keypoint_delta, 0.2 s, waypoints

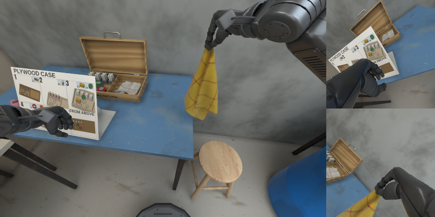R 152 161 444, -13 87 48, -22 -50 84, 0, tips 15 40 125, 23 45 124, 8 50 126, -10 43 56, -22 42 51. L -341 384 259, 0 100 0, 9 0 -100, 17, tips 15 -31 124, 21 -63 125, 4 -63 125, -13 -63 122, -28 -65 109. Base. Head 0 42. Camera 561, 0 72 69, 100 0 0

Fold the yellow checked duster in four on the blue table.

R500500500t502523491i497493497m497489494r500500500l501499501 L500500500500500496499500505t500501501i500500500m500499501r500500500l500500500 B500500500 E500500
